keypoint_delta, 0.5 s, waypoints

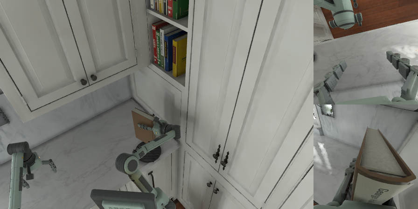R -132 1043 940, -78 28 55, 58 1 82, 33. L -596 990 556, 0 100 0, -80 0 -60, 116. Camera 1331, -3 69 73, 100 5 0

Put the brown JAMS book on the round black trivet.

R500511499520502525482501471 L500500499
